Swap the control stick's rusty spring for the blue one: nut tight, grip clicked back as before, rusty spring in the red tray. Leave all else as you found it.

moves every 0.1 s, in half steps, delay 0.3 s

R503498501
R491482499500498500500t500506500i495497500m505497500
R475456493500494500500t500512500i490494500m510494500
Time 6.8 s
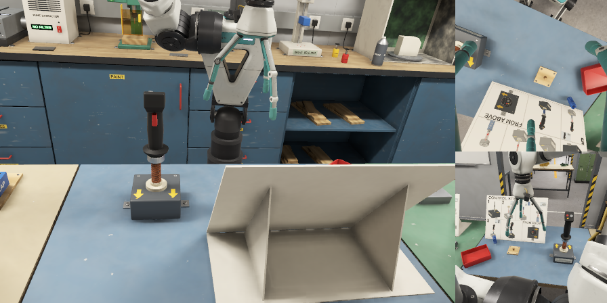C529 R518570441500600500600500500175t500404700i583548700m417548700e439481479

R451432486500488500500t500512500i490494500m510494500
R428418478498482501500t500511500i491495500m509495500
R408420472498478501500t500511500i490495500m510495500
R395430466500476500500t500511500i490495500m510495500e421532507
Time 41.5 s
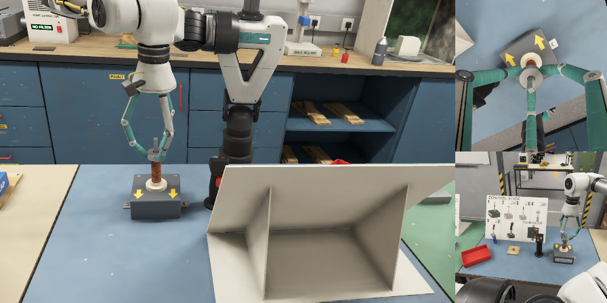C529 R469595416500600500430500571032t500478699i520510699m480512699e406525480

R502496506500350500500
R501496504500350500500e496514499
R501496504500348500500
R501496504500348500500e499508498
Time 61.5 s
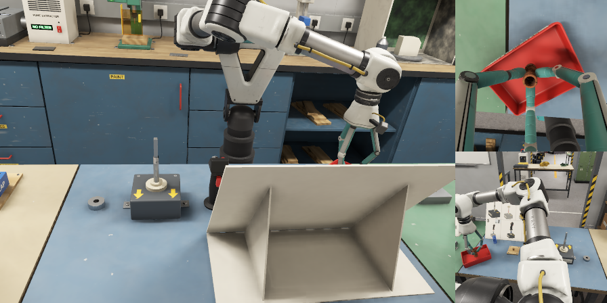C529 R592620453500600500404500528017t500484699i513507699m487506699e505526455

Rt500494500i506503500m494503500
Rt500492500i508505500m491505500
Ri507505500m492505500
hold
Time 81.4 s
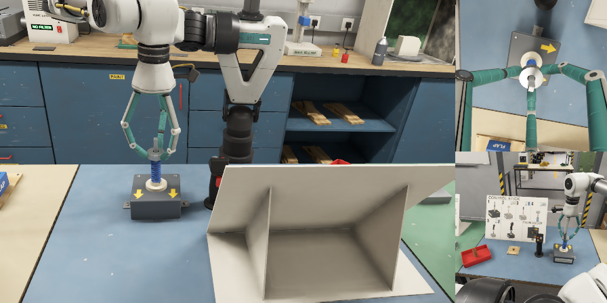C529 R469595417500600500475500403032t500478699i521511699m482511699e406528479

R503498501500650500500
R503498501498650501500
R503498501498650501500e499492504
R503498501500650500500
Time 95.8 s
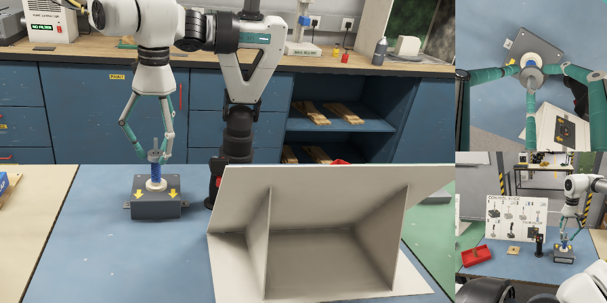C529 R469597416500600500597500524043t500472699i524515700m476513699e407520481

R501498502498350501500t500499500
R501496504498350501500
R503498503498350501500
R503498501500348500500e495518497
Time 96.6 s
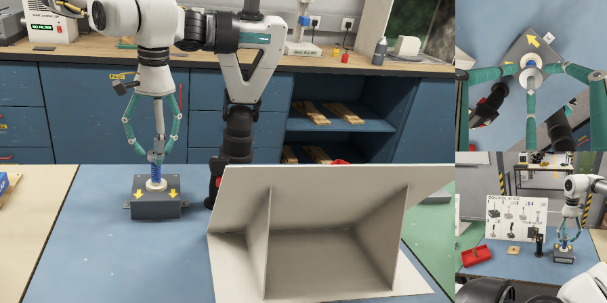C529 R469597416500600500455500589045t500470699i525515700m475514700e406525480

R503496501500350500500
R503498503500348500500
R503498503500348500500e496514499
R503498503500348500500
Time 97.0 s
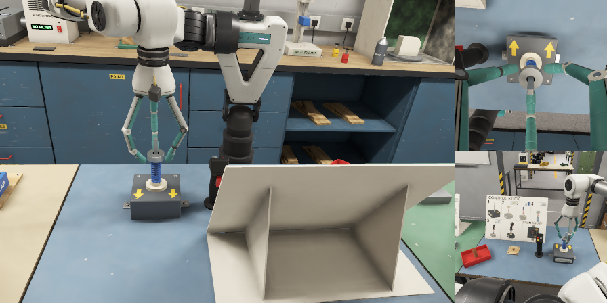C529 R469597416500600501402500520046t500470699i525515700m475514700e406526480

R503496501500350500500
R501498502500350500500e496508501
R501498502500350500500t500502500i497498500m503499500
R501496504500350500500t500508500i495497500m504498500
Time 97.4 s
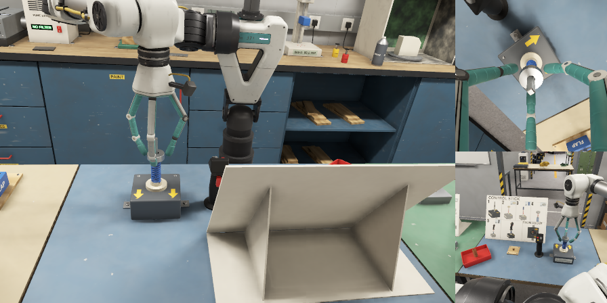C529 R469597416500600500423500436046t500470699i525515700m475514700e406529479

R503496503500356500500t500510500m504498500
R503498503500398500500t500504500i495497500m504497500
R503498501500446500500t500498500i500499500m504497500
Rt500503499i497497499m504498499
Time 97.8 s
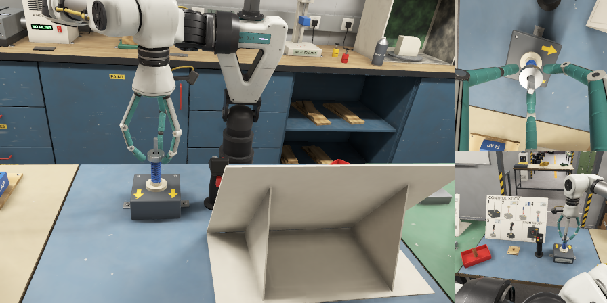C529 R469597416500600500502500400040t500473699i523513700m477513699e406530479

Rt500511497i489493496m511495496
R503498503t500517495i480488493m518490493
R503498503500508500500t500518495i478487492m521489492
R503498501500550500500e499496503
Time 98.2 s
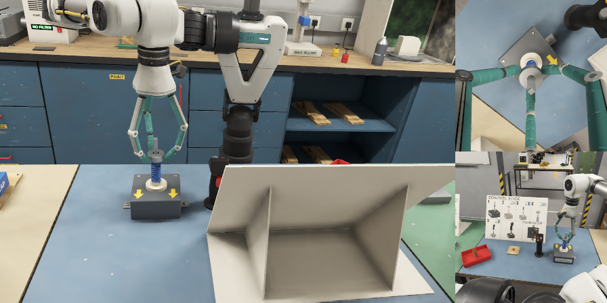C529 R469597416500600500545500411035t500475699i521513700m479511700e405532478

R503498501500598500500m520488492
R503496501500634500500e501486504
R503496501500646500500m519487493
R503498501500650500500
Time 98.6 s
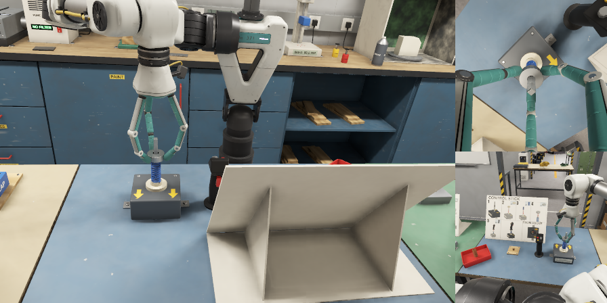C529 R469597417500600500539500408032t500478699i519512699m481512699e405531478

R503498501500652500500
R503498503498652501500e499490504
R503498501501652502500i479489492
R503496501501650502500
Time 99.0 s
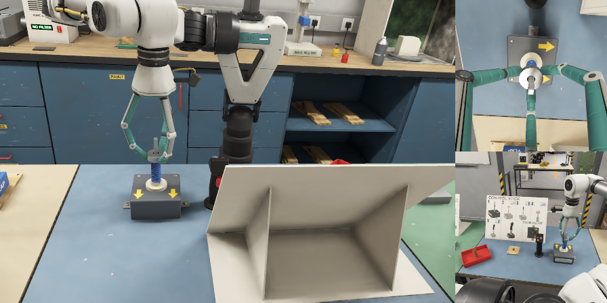C529 R469597416500600501459501409032t500478699i519511699m481511699e406529479

R501498502500652500500
R501498502498652501500e496492508
R501498504498652501500
R501498504500650500500
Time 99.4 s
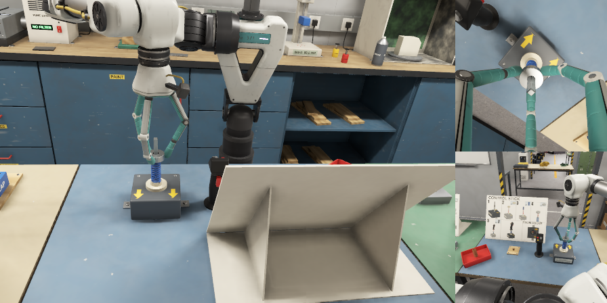C529 R469597417500600500406500465032t500478699i519512699m480511699e406527479

R501498502500650500500e499492504
R501498502500652500500
R503496503500652500500e501488504
R503498503500652500500
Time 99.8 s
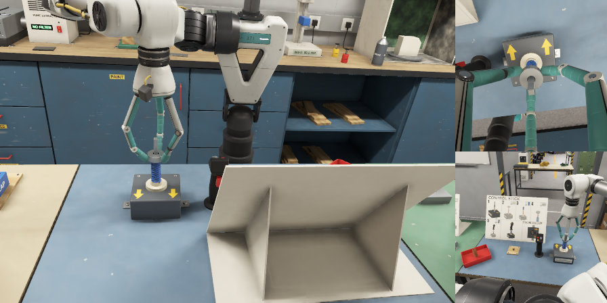C529 R469597416500600500420500560032t500478699i519512699m480511699e406526480

R503498503500650500500e503486503
R503498503500650500500
R503496501500652500500
R503498501500652500500e503486503
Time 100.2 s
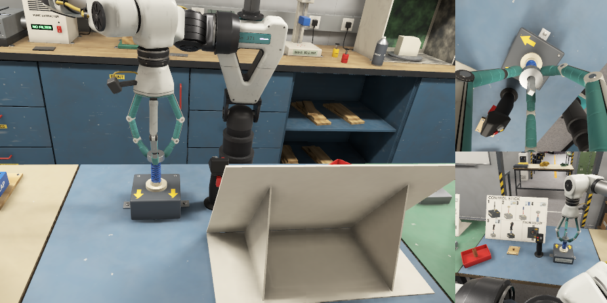C529 R469597416500600500497500600032t500478699i519512699m480511699e406524480

R503498501500652500500
R503496503500650500500
R503498501500652500500t500513497i484492495m515490495e503488503
R503498501500652500500t500504499i495497499m505497499
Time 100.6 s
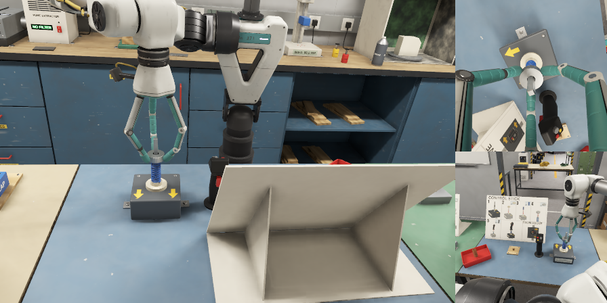C529 R469597416500600500577500564032t500478699i519512699m480511699e407521481

R503498501500636500500t500499500i501500500m499500500e505486503
R503498501500552500500t500499500i501501500m499501500
R501498502500456500500t500499500i501502500m498501500
R501498504500384500500t500498500i501502500m498501500e493518498
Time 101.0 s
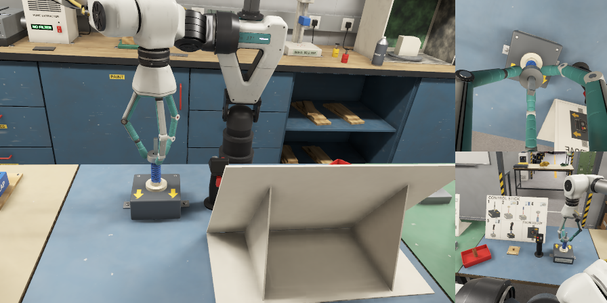C529 R469597416500600500598500480033t500477699i520512699m480511699e408518481

R501496504500356500500t500496500i504502500m496502500
R503496503500350500500
R503496503500350500500e493518498
R501498502500350500500t500499500i501500500
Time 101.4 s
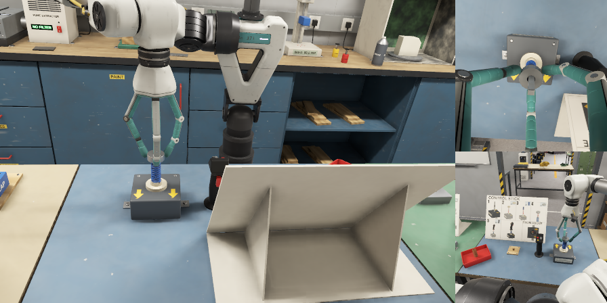C529 R469597416500600500596500471037t500475699i521514700m479512699e408519481

R501498502500350500500
R503498501500348500500e495516497
R503498501500348500500
R503498503498348501500
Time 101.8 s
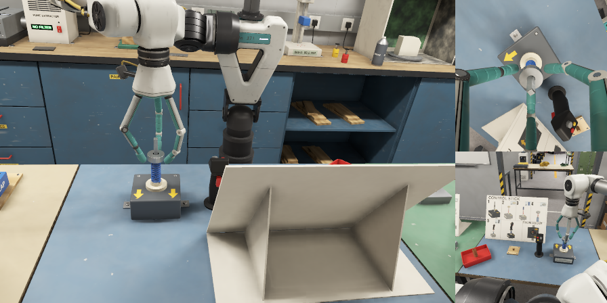C529 R469597416500600500583500555045t500471699i525515700m475514699e407521481

R501498504498350501500e494516500
R501498504498350501500
R501496502500350500500
R503496503500348500500e497516497
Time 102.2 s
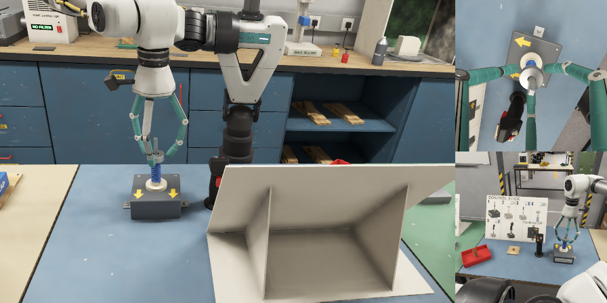C529 R469597416500600500498500600045t500471699i525515700m475514699e407524480

R503498501500348500500
R503498501500348500500
R503498501500350500500e497510499
R501498502500350500500
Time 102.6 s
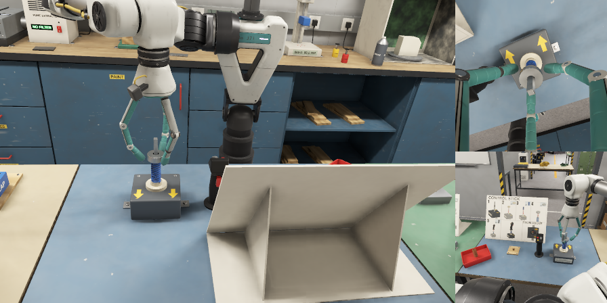C529 R469597416500600500421500561045t500471699i525515700m475514699e406526480

R501496504500350500500
R501496504500348500500
R503498503500348500500e497512499
R503498501500348500500
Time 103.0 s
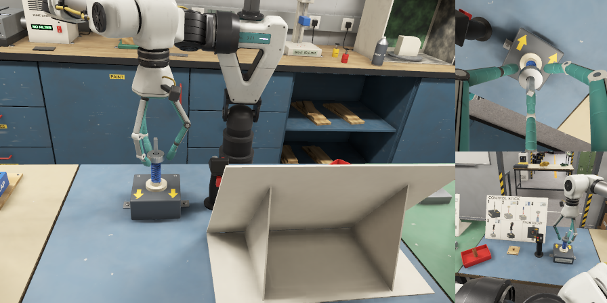C529 R469597416500600500403500476045t500471699i525515700m475514699e406528479

R503498503500350500500t500502500i497498500m502499500
R503496503500350500500t500508500i495497500m504498500e497512499
R501498504500358500500t500505500
R501498502500398500500t500505500i495497500m504498500
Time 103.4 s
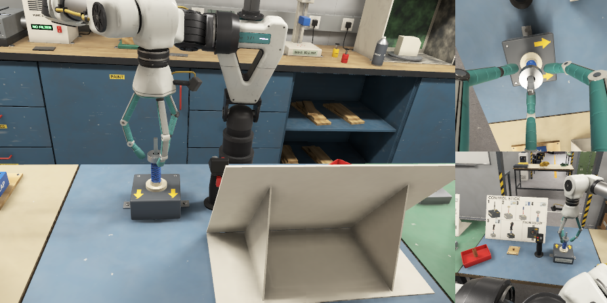C529 R469597416500600500449500414045t500471699i525515700m475514699e406530479

R503498501500446500500t500499500i495497500m504498500
Ri500499500m504497500
Rt500505499i494495498m505497499
Rt500513497i487491495m512494496
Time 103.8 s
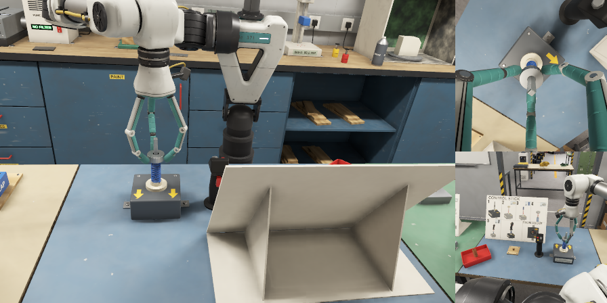C529 R469597417500600500538500408036t500476700i521513700m478513700e405531479

R501498504500508500500t500516495i482488493m517492494
R501498504500550500500t500518494i479486491m520489492e497494505
R503496501500596500500i478485491m520488492
R503496501500632500500
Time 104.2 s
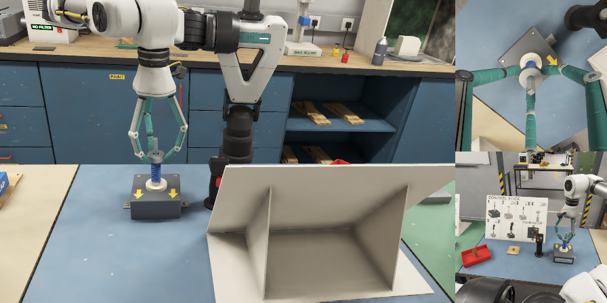C529 R469597416500600500545500411033t500477700i520512700m480511700e405532478

R503496501500644500500
R503496503500648500500e499490504
R503496503501650502500
R503496501501650502500
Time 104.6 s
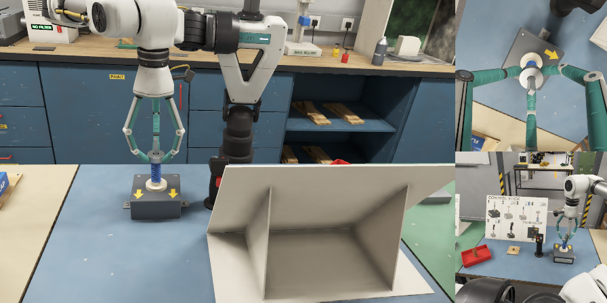C529 R469597416500600500513500401032t500478699i520512699m481511699e405530479

R503496501500650500500t500519495i476485491m521487492
R503496501498648501500t500517495i478486492m519488493e497494505
R503496501498650501500t500519494i477485491m521487492
R503496501500650500500t500521493i474483489m524485490e503484503
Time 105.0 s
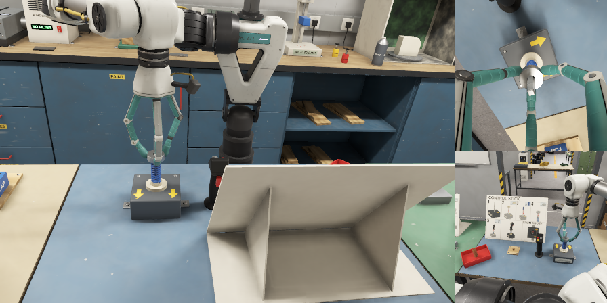C529 R469597417500600501424500435032t500478699i519512699m481511699e406529479

R503496501500650500500t500524492i471481487m527484488
R501496502500648500500t500525491i469480486m529482487
R501496502500648500500t500522493i473482488m526484489
R501496502500650500500t500524491i470480486m528482487e501488504
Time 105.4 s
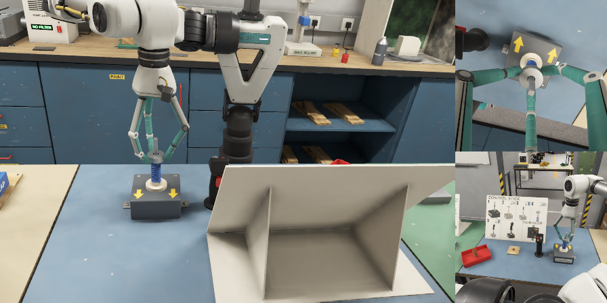C529 R469597417500600500401500517031t500478699i519512699m481511699e406527479

R501496502500650500500t500517495i478485491m520487492
R501496502501650502500t500519494i476483490m522486491
R501496502500646500500t500522493i472482488m525484489
R501496502500634500500t500524492i468483486m527479487e501490504
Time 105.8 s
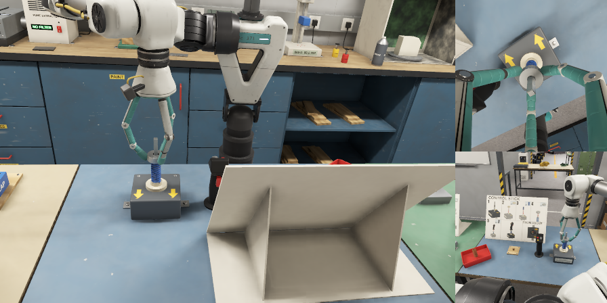C529 R469597417501600500451500587031t500478699i519512699m481511699e406525480

R501496504500618500500i466487486m524475487
R501496504501608502500i465490486m522471487
R503496503500604500500i464494487m520468487
R506496500500602500500t500524492i466500489m518464487
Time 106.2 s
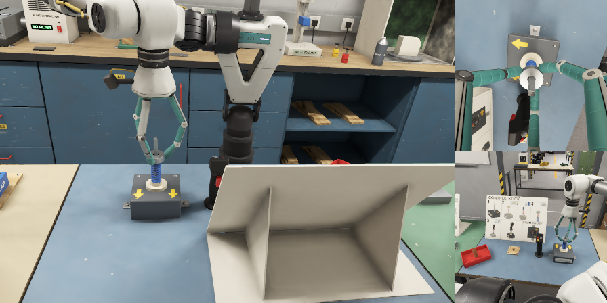C529 R469598416501600500533500594031t500478698i522506699m485517699e406523481

R506494500500596500500i466503489m516460487e503490501
R507494496498570501500t501524492i468508490m514457486
Rt501523492i468513491
Rt501523492i467515491
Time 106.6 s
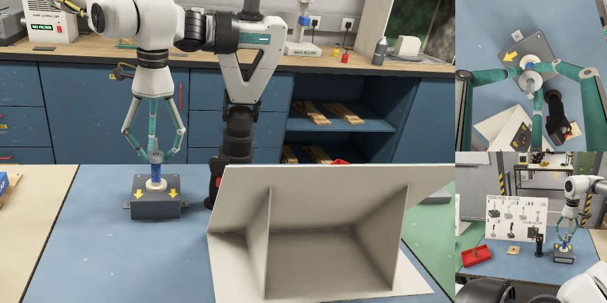C529 R468598417500600500582500557029t500479698i518499697m488521698e407522481

hold
Rt501521493m511456488
R509492495499504498500
R509494495499526498500t501520493i470515491m510457488
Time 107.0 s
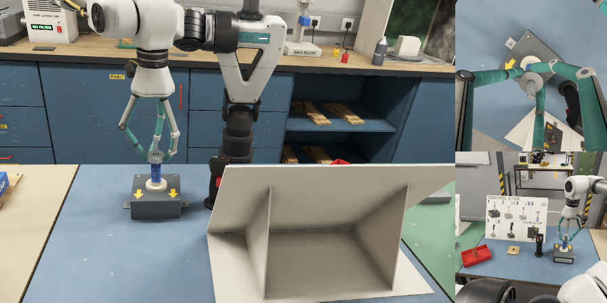C529 R468598417500600500595500530028t500481698i516496697m491524697e407520481

R509494495499550498500
R509492495498568501500t501520493i470516492m509457489
R509492495498570501500t501520493m508456489
R509492495498552501500t501520493
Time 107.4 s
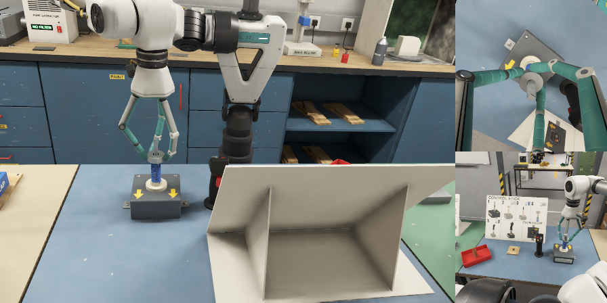C529 R468598417500600501597500522028t500481697i516495696m492525697e407520481

Rt500517495i478505493m508471493
R508490493t500514496i483506495m503473495
Rt500511497i486509497m500475497
Rt500510498i489512499m497477498
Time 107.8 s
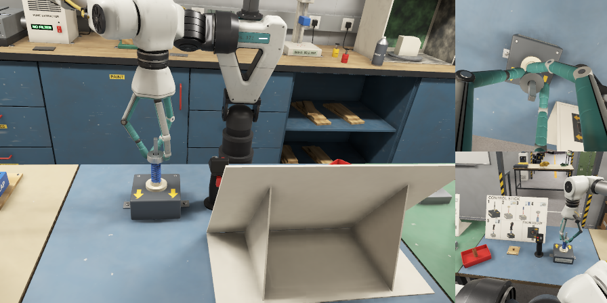C529 R468598418499600501599501487026t500482697i513491695m500525695e408519481

R506490494497504499500t500508498i491513500m494479499
R506492494497524499500t500507498i492514500m493479499e499494504
R506492494497548499500t500507498i493514500m492480500e501492504
R504492492497566499500t500506499i493514501m491481501e501492504
R504492492497570499500t500507499i493514501m491481501e501496502
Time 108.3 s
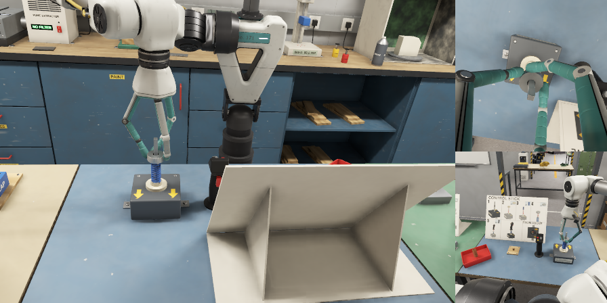C529 R468598418499600501599501484028t500480698i514490695m500524695e408519481

R502492493497552499500e501496502
R500494492t500510498i490510500m490482501
Rt500509498i492507500m486486502
Rt500508498i494505500m484489503
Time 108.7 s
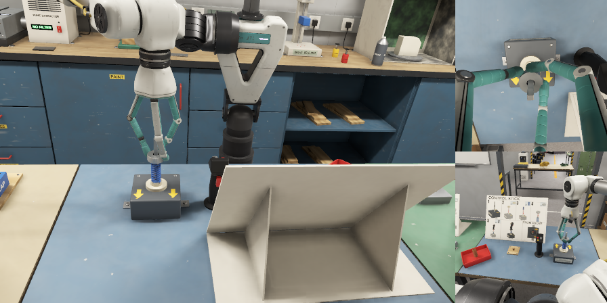C529 R469598418500600500589501454027t500479699i516492696m503522695e408517482

Rt500507499i495507501m483490504
R496496493500502500500t500505499i497504500m492499502
R498498494500506500500t500502500i498501500m500496500
R498498494500502500500t500500499i499499499m504498498
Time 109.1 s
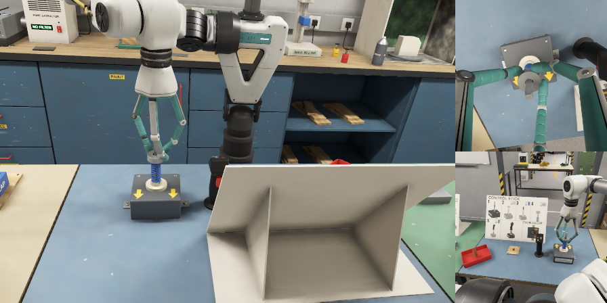C529 R469598418500600500583500444028t500478699i517497697m502521695e408517482

R499498496498460501500t500499500i499500499m503498499
R499498498498408501500t500498499m500499499
R500498500498368501500t500498500i498502499m498499500
R501498502500352500500t500495500i501505500m491499501e493518498
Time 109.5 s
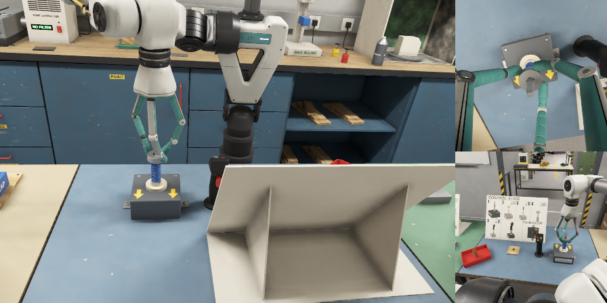C529 R469597417500600501582500443032t500477700i520497698m499524696e408517482

R501498502500350500500t500492500i504509500m480499503
R501498504500348500500t500495500i504511500m478499503
R503498503500348500500t500499500i502512501m476493503e493518498
R503496503500348500500t500503500i499506501m491493501
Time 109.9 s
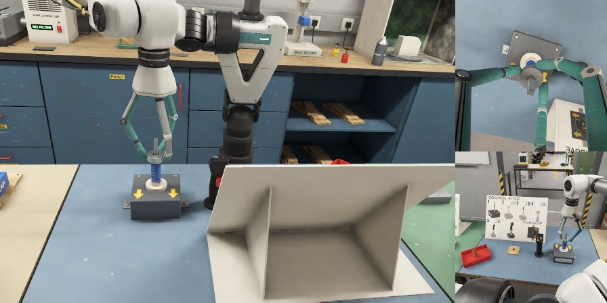C529 R469597416500600500600500502037t500474699i524501699m497524696e407520481

R503496503500350500500t500502500m499494500
R503498503500350500500m504498500e497514497
R503498503498350501500
R503496501498348501500
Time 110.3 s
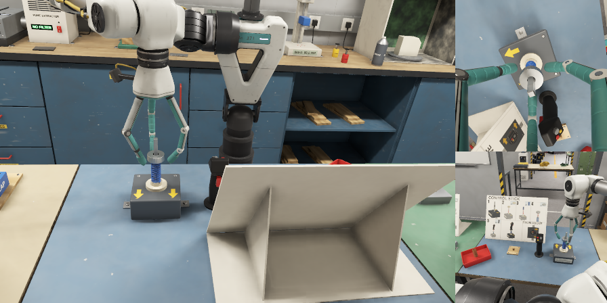C529 R469597416500600500560500580051t500470699i527515699m471517700e407522481

R503496503500348500500
R501498502500348500500e497516497
R501498502500350500500
R501498502500350500500
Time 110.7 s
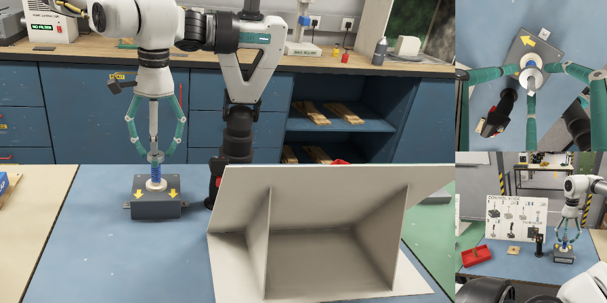C529 R469597416500600500476500597046t500470699i526515700m474515699e406524480

R503498503500350500500e497510499
R503498501500348500500
R503496503500348500500
R503496503500348500500
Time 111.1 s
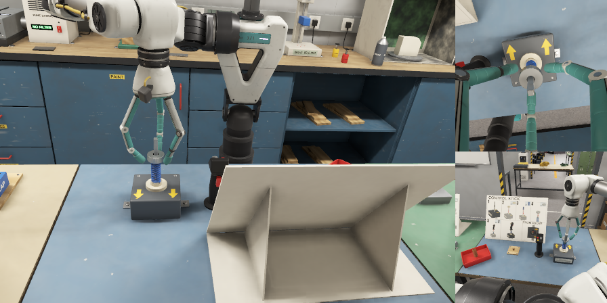C529 R469597417500600500409500541046t500470699i526515700m475515699e406527479

R501498504500350500500e497512499
R501498502500350500500
R503498501500350500500
R503496501500348500500t500503500i497499500m502498500e497512499
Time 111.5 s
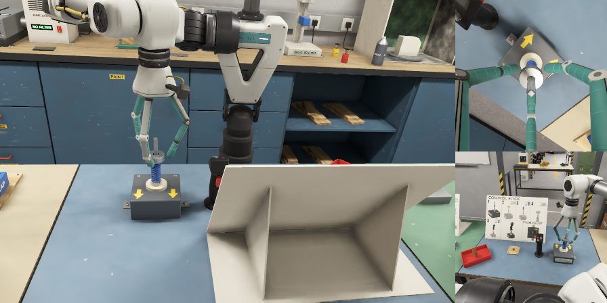C529 R469597417500600500411500454046t500470699i526515700m475515699e406529479

R503498501500348500500t500508500i492496500m507495500
R501496504500358500500t500504499i495497499m505497499
R501498504500400500500t500515496i480488494m520489494
R501498502500446500500t500527490i467480485m534481485
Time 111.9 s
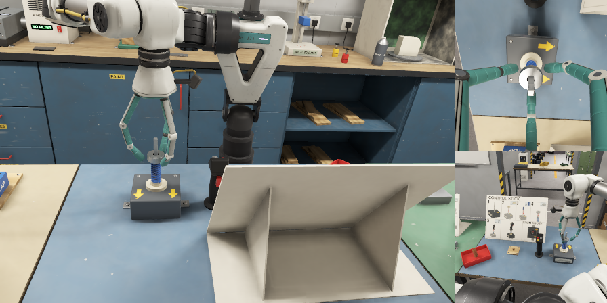C529 R469597416500600500480500402045t500471699i525515700m475515699e406530479

Rt500536485i455472475m545475476
Ri457471476m545478477
Ri460469476m545479477
R503496501
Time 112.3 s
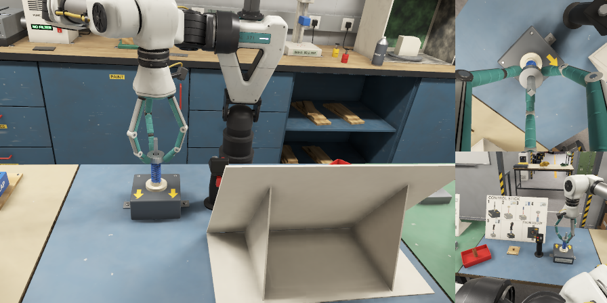C529 R469597416500600500542500409032t500477698i519513699m480510699e405532479

R503496501500504500500i460468477m546480477
R503496501500512500500
R503496501500540500500i461467477e503490501
R503496501500568500500
R503496503500590500500
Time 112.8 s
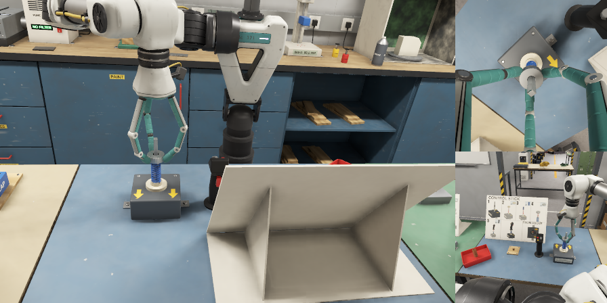C529 R469598417500600500545500411030t500479697i517515698m480509698e405532479

R505496503500598500500i456473476m541477478
R508496504500602500500i452477476m535474480
R511494503500596500500t500534487i448483476m529470481
R509494501501568502500i447486475m527465481
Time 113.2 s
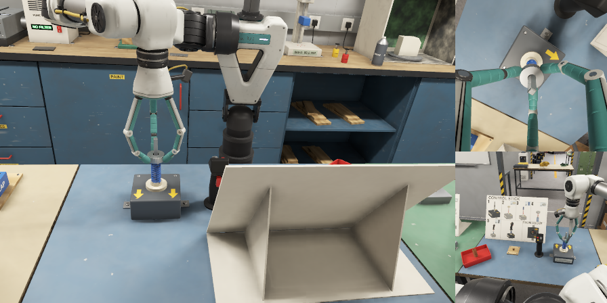C529 R468598416500600500514500401031t500478698i523508699m487514698e405531479

R506494500500536500500i447491476m525460480
Rt500534486i452496479m526455478
Ri453499480m526453478
Rt501534486i453501480m525451477
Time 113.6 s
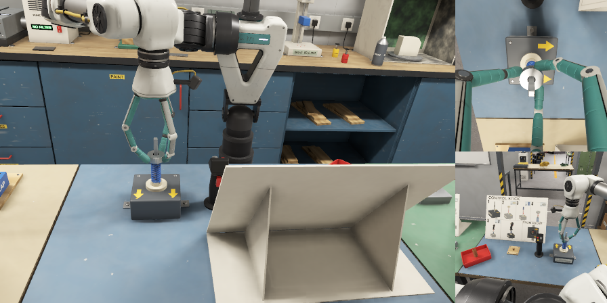C529 R469598417500600500461500408030t500479697i520499697m491521697e406530478

R495494504500506500500t501534486i454503481m525448476
R493494504500526500500t501533487i455504482m525446476e495496506
R493494504500550500500t501533487i455506482e497494505
R493494504500566500500t501534487i455509482e499490504
